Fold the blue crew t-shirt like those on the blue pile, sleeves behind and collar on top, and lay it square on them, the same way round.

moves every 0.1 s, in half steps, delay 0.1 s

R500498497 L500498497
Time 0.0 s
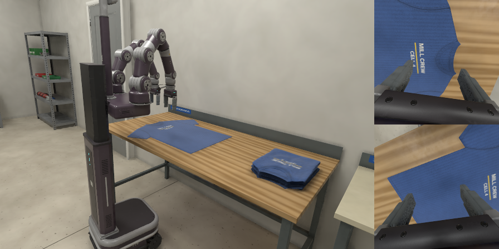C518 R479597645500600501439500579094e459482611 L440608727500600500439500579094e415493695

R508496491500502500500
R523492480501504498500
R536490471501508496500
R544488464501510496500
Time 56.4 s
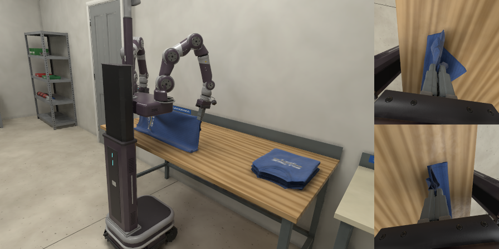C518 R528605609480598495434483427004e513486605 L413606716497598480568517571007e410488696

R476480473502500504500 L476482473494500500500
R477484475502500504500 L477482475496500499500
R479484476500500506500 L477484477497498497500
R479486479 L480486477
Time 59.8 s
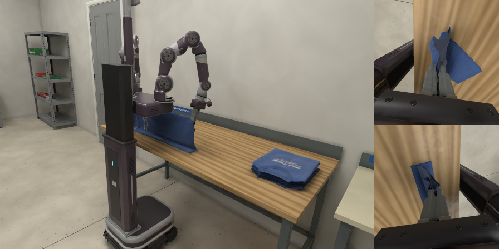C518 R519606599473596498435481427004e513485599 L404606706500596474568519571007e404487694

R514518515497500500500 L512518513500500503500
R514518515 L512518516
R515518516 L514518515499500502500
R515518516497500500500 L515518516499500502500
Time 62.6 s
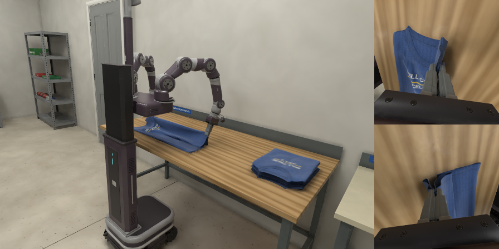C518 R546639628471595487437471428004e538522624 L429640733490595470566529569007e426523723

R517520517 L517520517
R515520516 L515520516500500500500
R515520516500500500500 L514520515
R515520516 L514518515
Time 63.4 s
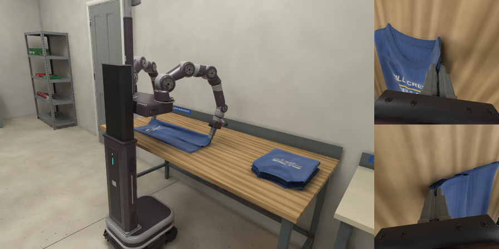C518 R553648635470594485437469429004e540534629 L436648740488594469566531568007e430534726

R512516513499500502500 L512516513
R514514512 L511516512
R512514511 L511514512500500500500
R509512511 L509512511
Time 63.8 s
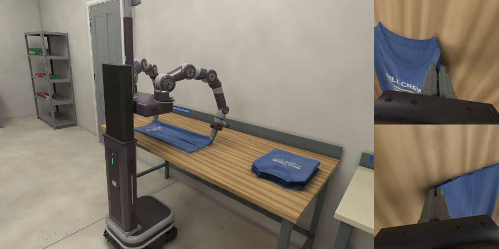C518 R556652638469594484437468429004e541539631 L438652743487594469566532568007e432539727

R508512509 L508510509
R509510508 L508510509
R508510507 L508510507
R506504505
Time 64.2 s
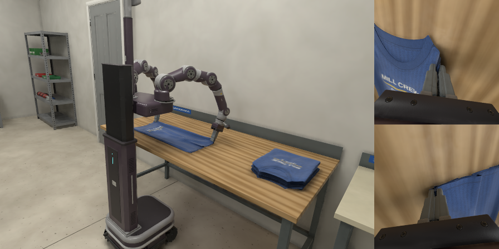C518 R558654640470594485437468429004e541543631 L440655745487594468566532568007e433543728

R502500501498500499500
hold
hold
hold
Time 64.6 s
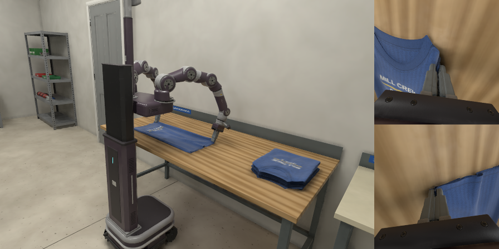C518 R558655641470594484437468430004e541543632 L441655745487594469566532568007e433543728

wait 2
R502500501 L500498500
R503500503
R503500505 L502500501
R505500507 L500500503
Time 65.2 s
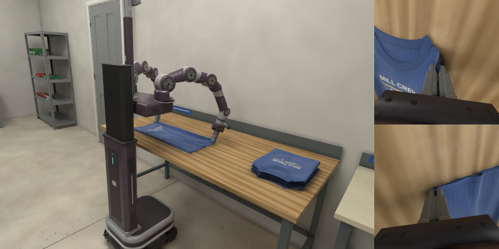C518 R559655641470594484437468430004e541544632 L441655746487594469566532568007e433544728

R508500507 L500500503
R509500508 L502500501
R506500505 L502500501
R505500504
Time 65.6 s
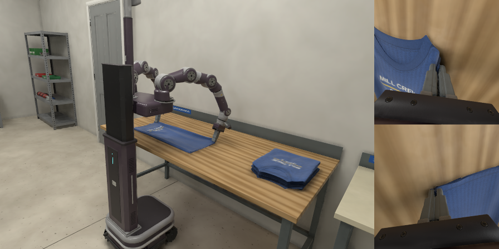C518 R561655643470594484437468430004e541546633 L442656746487594469566532568007e433544728

hold
hold
R498498499
hold
R498498499500500500523 L498498499499500502519
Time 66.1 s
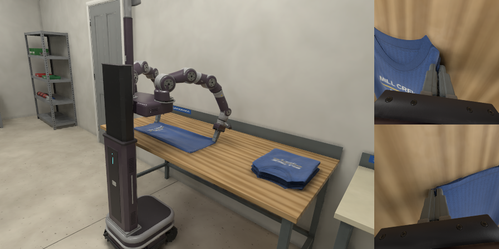C518 R561656644470594484437468430004e541547633 L442656747487594469566532568007e433544728

L498496499
R498494499
R500494500 L500494500
R502492501 L502492501
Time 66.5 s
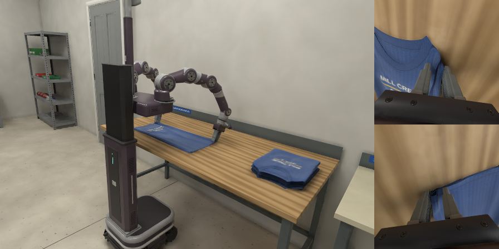C518 R561655644470594484437468430027e541546633 L442655747486594468565533568026e434544728

R505492504 L505490504503500500500
R506488508501500496500 L508488507504500498500
R509484511504500493500 L512484511508500497500
R514478515505500488500 L514478515512500495500
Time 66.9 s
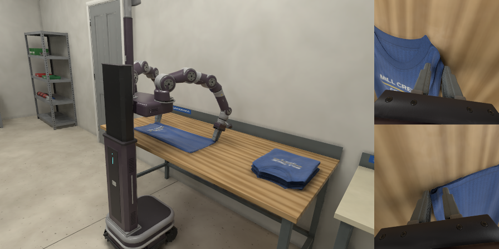C518 R562654645472595484436469429027e541544633 L443654748487594470566531569026e434542728

R514472515506500487500 L514474515514500493500
R514468515509498484500 L514468515517500493500
R511462512510498482500 L512462513517500493500
R508458509509500484500 L508458509518500492500
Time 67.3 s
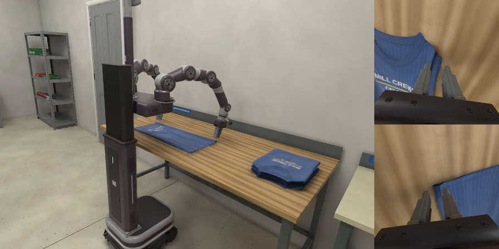C518 R566648649482598489434480428027e539535634 L446648751491598481567520572026e434534725

R502456504509500484500 L503456503518500492500
R497458497509500484500 L497458497518500492500
R495464493509500484500 L495466493515500492500
R494472492509500487500 L492472493514500493500
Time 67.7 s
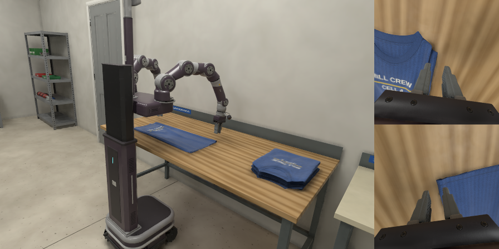C518 R566639649494600496432493427027e535523632 L447640752497600494568507573026e432522721

R494482495 L494482495
hold
R500498500500500500500
hold
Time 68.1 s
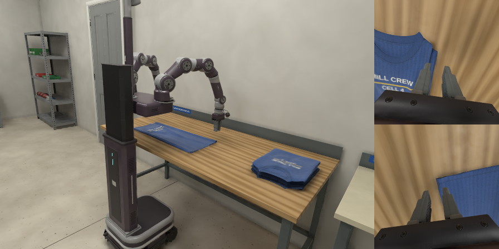C518 R565637648498600499432498427027e534520631 L446637751499600498568502574026e431520719

hold
B498502494
B493507483
B487514468
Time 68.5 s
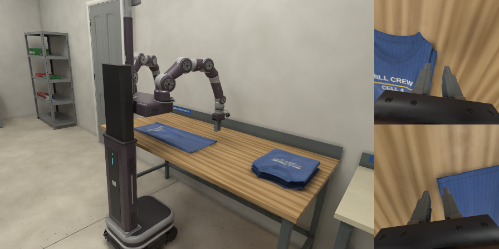C518 R565637647498600499431498427027e533520628 L447637751499600498569502573026e432520719

B482521454
B478526443
B474530434
B472533427
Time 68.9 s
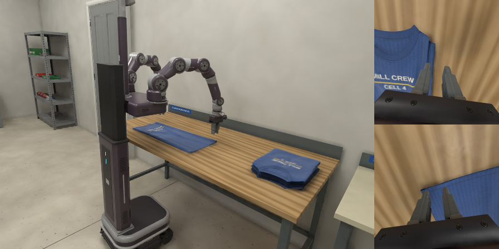C518 R556637628498600499422498438027e520520613 L453637748499600498578502563026e434519718

B471535423
B471535423
B472533427
B474530433
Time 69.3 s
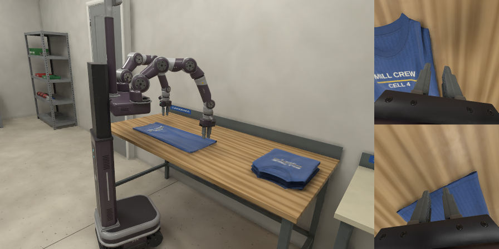C518 R537637602498600500410498456027e499520594 L463637741498600499590502544026e438520716

B478525443
B482520454
B487514468
B493508482
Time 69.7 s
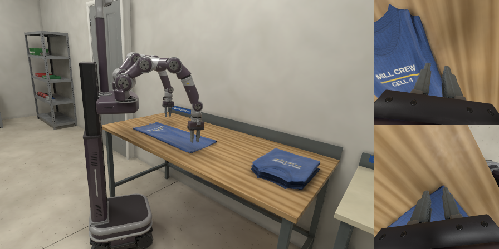C518 R520636586498600500404498470027e483520585 L468637735498600499595502530026e440520714

hold
hold
hold
hold
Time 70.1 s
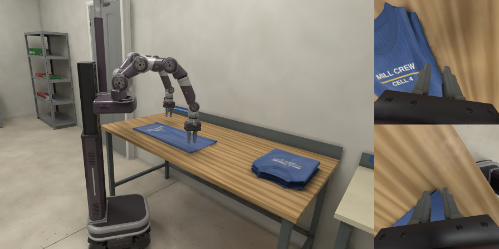C518 R518637584498600500404498472027e482520585 L469637734498600499596502528026e440520714

hold
hold
hold
hold
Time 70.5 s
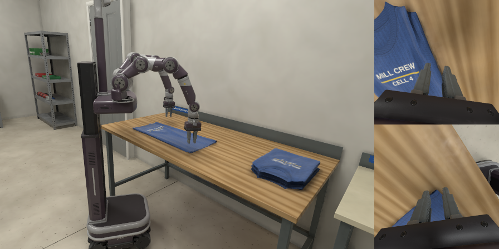C518 R518637584498600500404498472027e482520585 L469637734498600499596502528026e440520714

R479498524500510500539 L509498484500510500540
R458496551498520499500 L519496466501520498500
R446496567498526499500 L524496457500528497500
R444498573498528499500 L525498456500530497500
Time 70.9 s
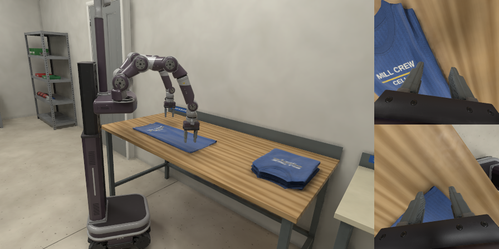C518 R513636591499600500402499481066e480517591 L472636729498600500598502519066e442519710

R441500576500530500500 L528500456498530499500
R440500578500530500500 L531500453500530500500
R437500578500530500500 L531500450500532500500
R436502579500532500500 L531502450500534497500
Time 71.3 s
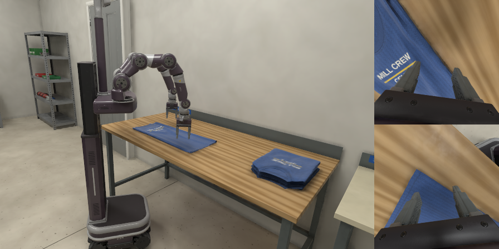C518 R501637607500600499400500502066e475514603 L478637720498600500600502497066e446520703

R437504581500532500500 L529504451498532499500
R437506578500530500500 L530504454498530499500
R441508573502530501500 L528506456498530499500
R442510572503530500500 L528508456500530497500
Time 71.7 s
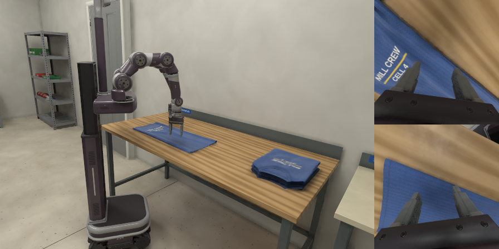C518 R489638623500600499403500525066e469514617 L485638710499600500597501474066e449522697

R445512566502528501500 L526510459500528497500
R449512562500526500500 L523512462498526499500
R451514559500524500500 L520514465500524500500
R457514555501522498500 L520514467501522498500
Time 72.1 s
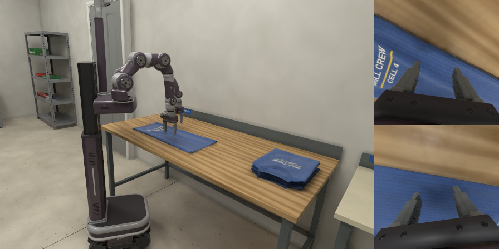C518 R478640637500600499410500543066e462516628 L490641702499600500589501455066e453526692

R459516549503522500500 L517516472498520499500
R462518544502520501500 L514518475498520499500
R467520538502518501500 L513518479498518499500
R473520534500516500500 L511520481501514498500
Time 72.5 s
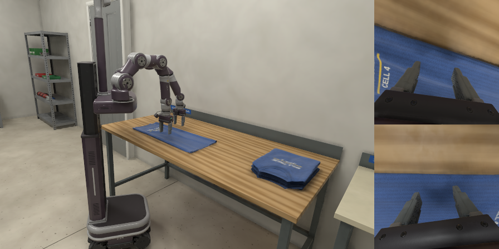C518 R470644647500600499417500556066e457520636 L494645696500600500582500442066e455530689

R475520529501514498500 L509520484501512498500
R477520523501512498500 L508520485500510500500
R481520518502510501500 L505518488498510499500
R483520514502508501500 L505518491498508499500
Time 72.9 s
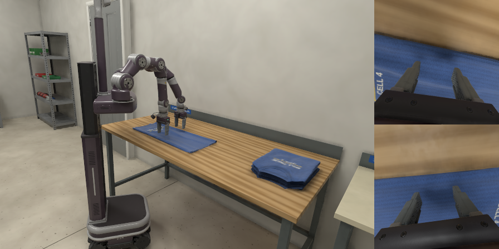C518 R465649653500600499423501564066e454524641 L496649693499600500576501435066e456535687

R488518511500506500500 L504518495501506498500
R491514508500506500500 L503516497501504498500
R493508505 L500508497
hold
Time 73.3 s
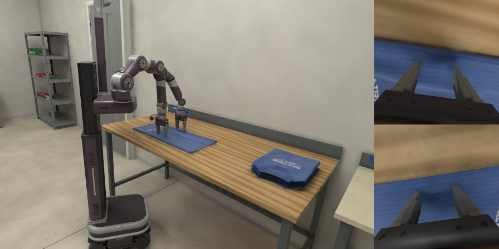C518 R463652656500600499427500568066e453527643 L497653693500600500573500432066e457538687

hold
hold
R501502498 L498504499
R500508500 L500510500
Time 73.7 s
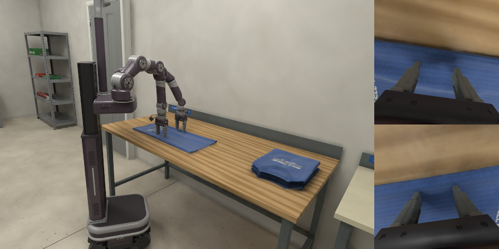C518 R463653656500600500427500568066e453528643 L497653692500600500573500432066e457539687

R500514500 L500514500
R500516500 L502514501
R500518500 L499516502
R500516500 L499516502
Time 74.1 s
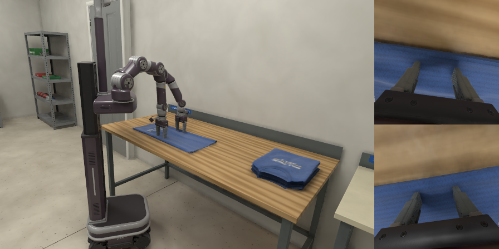C518 R463656656499600500427500568066e454531644 L497656693500600500574500432066e458542687

R498514499 L500514500
R498512499 L500512500
hold
L498506499
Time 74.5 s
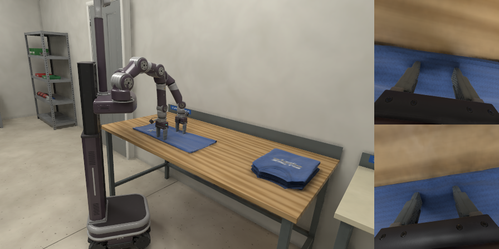C518 R463658656500600500427500568065e454533644 L497659693500600500574500432066e458544687

hold
hold
R498506499500500500490 L498506499499500502490
R498506499500500500490 L498506499500500500490
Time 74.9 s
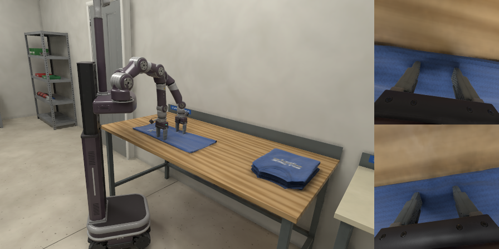C518 R463658656500600500427500568056e454533644 L498659693500600500573500432058e458544687

R498506499500500500497 L498506499500500500494
hold
L496506499
R498506496
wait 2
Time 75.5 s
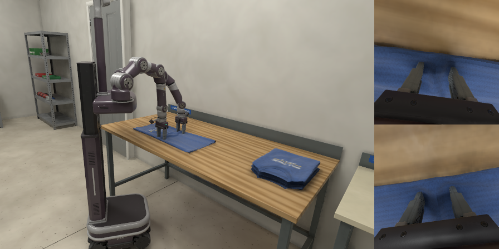C518 R463658656500600500427500568053e454533644 L498659693501600500573499432053e458544687

R497506497500500500490 L496506499502500501490
R497506497500500500490
R498506496500500500497 L496506499499500502497
hold
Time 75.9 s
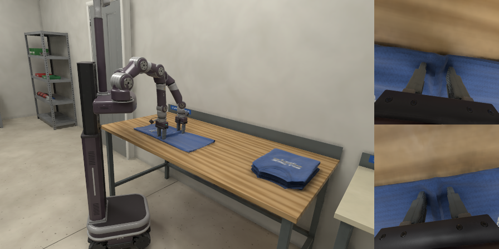C518 R463658656500600500427500568042e454533644 L498659693501600500573500432041e458544687

R497506497
hold
hold
hold
R497506497500500500490 L496506499502500501490
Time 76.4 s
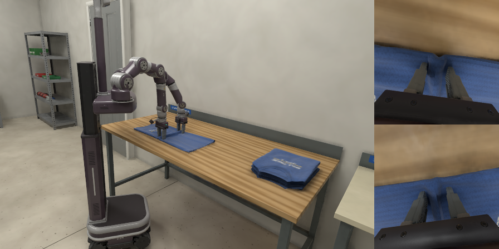C518 R463658656500600500427500568041e454533644 L498659693500600500573499432040e458544687

R497506497500500500490
R497506497497500500497 L496506499500500500497
hold
R498506496500500500500
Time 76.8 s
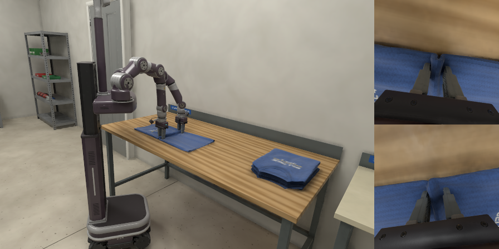C518 R463658656500600500427500568029e454533644 L498659693501600500573499432029e458544687

hold
hold
R498506496499500502488 L496506499502500501489
hold
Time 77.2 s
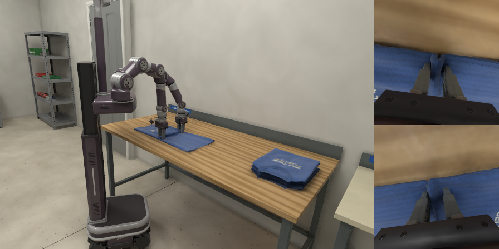C518 R463658656500600500427500568018e454533644 L498659693501600500573500432018e458544687

R497506497500500500497 L497506497499500502497
hold
hold
hold
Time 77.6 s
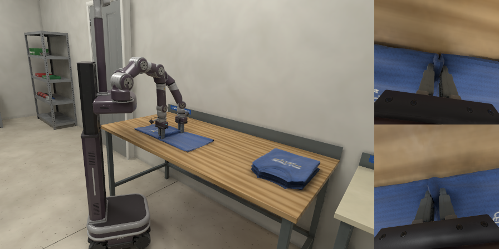C518 R463658656500600500427500568016e454533644 L498659693500600500573499432016e458544687

R498506496500500500492 L496506499502500501492
R498506496500500500492 L496506499502500501492
L497506497500500500500
hold
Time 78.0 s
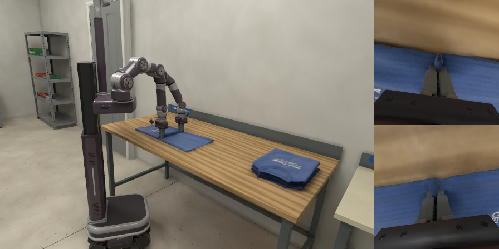C518 R463658656500600501427500568009e454533644 L498659693500600500573500432009e458544687

hold
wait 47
R498496496 L498496499
R498486496 L497486500
R498480499 L498480499
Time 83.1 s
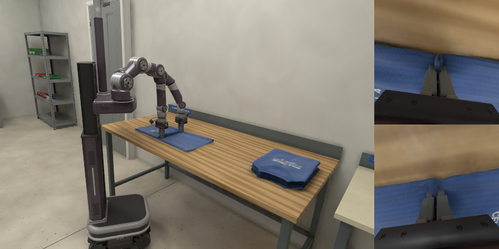C518 R463657656500600500427500568008e454532644 L498658693500600500573500432009e458543687

R498478499 L498476499
R497476497 L497474497
R497474497 L498472499501500498500
R498472499 L498472499
